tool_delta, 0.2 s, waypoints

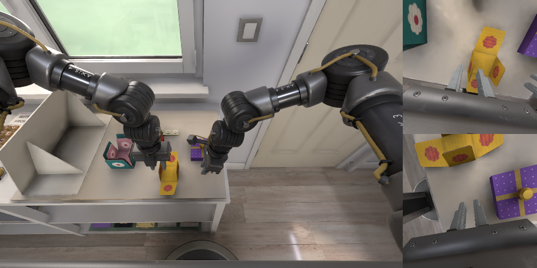R 10 554 296, -29 96 0, -1 0 100, 18. L -154 534 295, 0 100 0, 100 0 1, 30. Base. Head 0 50. Camera 604, 0 77 64, 100 0 0

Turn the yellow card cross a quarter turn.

R500500500500500500500 L500500500501500500470 E499500
